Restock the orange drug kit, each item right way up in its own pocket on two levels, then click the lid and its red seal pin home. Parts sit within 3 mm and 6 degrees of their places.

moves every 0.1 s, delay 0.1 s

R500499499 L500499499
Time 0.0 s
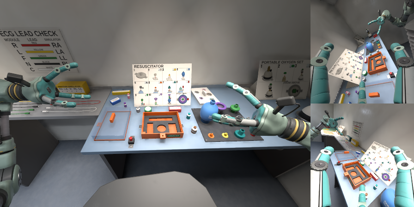C540 R558562321419507558558525578142t500418647i571541647m429541647e629611247 L432554333597507524523509403142t500582647i571459647m429459647e385599270

R500496499 L500496499
R500490499e500491501 L500490499e500491501
R500480499e500481501 L500480498e500482501
R500471498e501473501 L500471498e500473501
R500466498e503468504 L500466498e500469502
R500468498e502470503 L500468499e500470502
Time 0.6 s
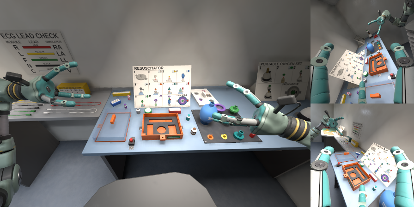C540 R558562321419507558558525578142t500418647i571541647m429541647e630611248 L432553333597507524523509403142t500582647i571459647m429459647e385599271

R500470499e501471503 L500470499e500471502
R500474499e499474500 L500474499e500474500
R500478499e498477498 L500478499e501477499
R500485499e497484496 L500485499e501483498
hold
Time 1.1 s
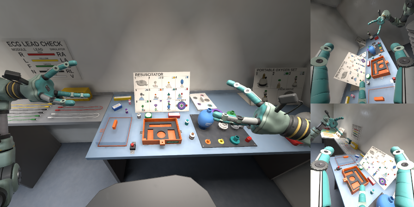C540 R558561320419507558558525578142t500418647i571541647m429541647e630610248 L432552333597507524523509403142t500582647i571459647m429459647e385598271

hold
hold
hold
hold
Lt500499500i499500500m501501500
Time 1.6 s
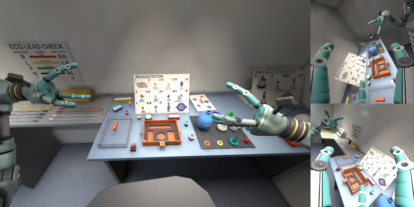C540 R558562321419507558558525578142t500418647i571541647m429541647e629611247 L432554334597507524523509403142t500582647i571459647m429459647e385599270

R500498498 L500500499499500501500t500491500i492505500m508505500
L501503500498500503500t500488500i490506500m510506500
L505509505495499506500t500489500i490506500m510505500
L511515510492499509500t500492500i491505500m510505500
L520524516488498513500t500494500i490506500m510505500
L528529520486497515500t500495500i490505500m509506500
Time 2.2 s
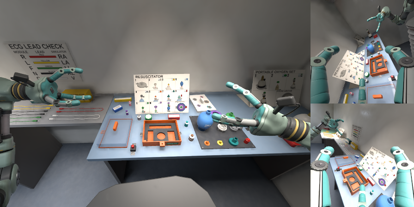C540 R558562321419507558558525578142t500418647i571541647m429541647e630611247 L433557335596514524524505403119t500568647i558466647m442466647e384597271

L530531519485495517500t500495500i490505500m509506500
L527529516485494517500t500493500i490506500m510506500
L518525509485493518500t500492500i490506500m510506500
L509521503486493518500t500491500i490506500m510506500e499484509
L498517496487492519500t500492500i490506500m510506500
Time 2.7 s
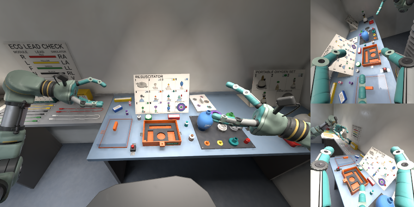C540 R558562320419507558558525578142t500418647i571541647m429541647e629611247 L444571343588541524530489405089t500558647i543475647m457475647e385592276

L489513491488492519500t500492500i490506500m510506500
L478509487489491520500t500491500i495503500m505503500
L469507484491491520500t500489500i496502500m504502500
L460505481492491520500t500488500
L455504480492491521500t500493499i489507497m512506497
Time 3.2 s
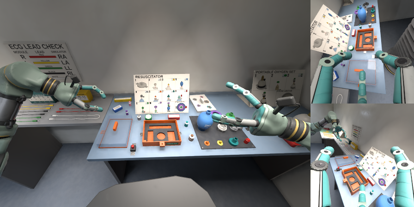C540 R558562320419507558558525578142t500418647i571541647m429541647e629611247 L438578340569568524546483413062t500543647i532481647m468482647e379582275

L450504481492491521500i499501500m501500500e479468481
L447506484493491522500t500498500
L447510489493491521500
L449514494494491521500
L455517496494490521500i501499500m499500500
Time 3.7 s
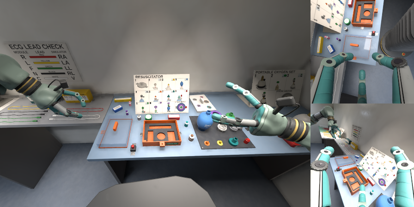C540 R558562321419507558558525578142t500418647i571541647m429541647e629612247 L416582333541588522562491422053t500535647i529483647m471483647e370569266

L459518495495490521500
L459517492495490522500e493482489
L456515491496490522500e492478487
L458514493497490521500e494479490
L464515497498491518500e496484494
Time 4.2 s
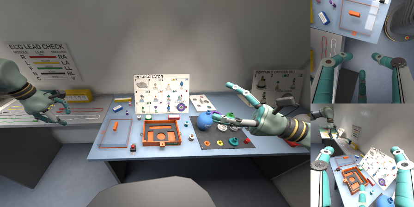C540 R558563321419507558558525578142t500418647i571541647m429541647e629612247 L396591330509598517574506432054t500535647i530482647m470483647e366560260

L474514501499493515500e500490501
L482512502499494512500e500494503
L490508501499495509500e502496505
Re500499500 L495505500500497506500e501495503
L498502499
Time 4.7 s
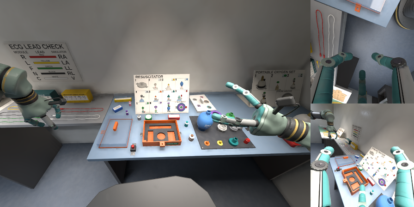C540 R558563321419507558558525578142t500418647i571541647m429541647e629612247 L384597330485598514578520441054t500535647i530482647m470483647e366556258

hold
hold
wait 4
L500498498
L500497498
hold
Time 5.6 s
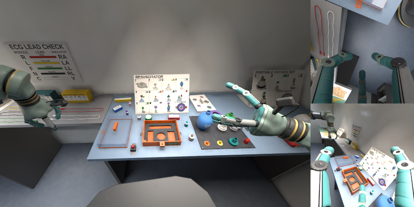C540 R558563321419507558558525578142t500418647i571541647m429541647e629612247 L383598330482597514578523441054t500535647i530482647m470483647e366555258

hold
hold
hold
B501502494
B503506484
B506511471
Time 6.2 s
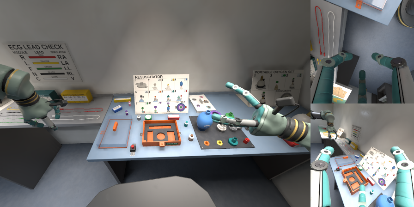C540 R558563321419507558558525578142t500418647i571541647m429541647e629612248 L383597330482597514578523441054t500535647i530482647m470483647e365555257

B508515459
B510519448
B512522439
B514525431
B516527424
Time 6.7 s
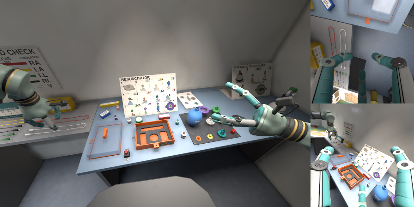C540 R558563321419507558558525578142t500418647i571541647m429541647e630612250 L383597330482597514578522441054t500535647i530482647m470483647e366555255

B517529418
B518530415
B518530414
B518530415
B517529418
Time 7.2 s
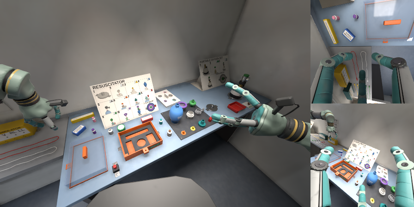C540 R558563321419507558558525578142t500418647i571541647m429541647e631612251 L383597330483597514578522441054t500535647i530482647m470483647e366555254

B516528423
B515525430
B513522437
B510519447
B508516457
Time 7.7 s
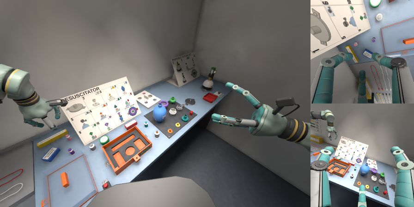C540 R558563321419507558558525578142t500418647i571541647m429541647e631612249 L383597330483597514578522441054t500535647i530482647m470483647e366554255

B506511469
B504506482
hold
hold
hold
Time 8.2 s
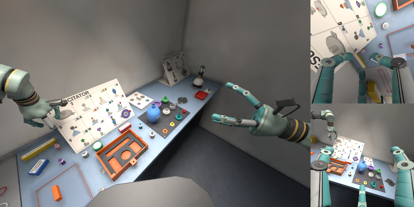C540 R558563320419507558558525578142t500418647i571541647m429541647e630612247 L383597329482597514578522441054t500535647i530482647m470483647e366554258

hold
hold
hold
L500496499502500500500
L500492498504500501500
